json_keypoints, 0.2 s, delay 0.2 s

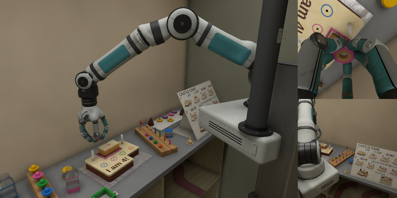R 397 573 1006, 0 -1 -100, 98 17 0, 31, tips 0 -19 146, 13 -4 146, 11 15 146, -19 26 146, -31 -10 146. Camera -439 674 1441, 87 -37 -31, -40 -92 -1
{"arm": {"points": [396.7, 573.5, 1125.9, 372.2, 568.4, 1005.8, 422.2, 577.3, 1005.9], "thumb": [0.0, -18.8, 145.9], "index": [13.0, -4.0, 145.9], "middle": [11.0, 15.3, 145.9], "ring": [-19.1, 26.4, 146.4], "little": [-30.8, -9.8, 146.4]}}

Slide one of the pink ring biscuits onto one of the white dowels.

{"arm": {"points": [386.7, 592.4, 1095.9, 369.4, 589.6, 975.9, 404.6, 596.0, 976.0], "thumb": [0.0, -12.2, 142.8], "index": [3.7, 0.7, 140.0], "middle": [4.2, 7.9, 141.3], "ring": [-11.3, 16.1, 142.0], "little": [-17.8, -5.1, 141.4]}}
